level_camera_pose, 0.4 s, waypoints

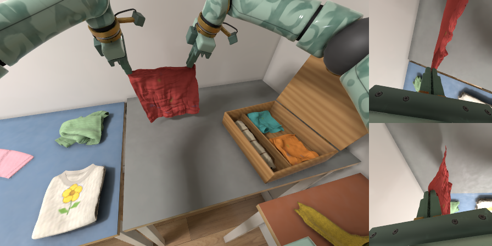R 20 223 517, -34 89 28, 12 34 -93, 2. L -187 221 462, 3 93 37, 28 35 -90, 2. Base. Head -14 46. Camera 504, 0 72 70, 100 0 0
R505556379466589528512534407002 L453555366503593537528535410002 B500500500 E500500

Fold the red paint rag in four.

R503561383466588533511539408004 L451560369500591541527540412004 E501500
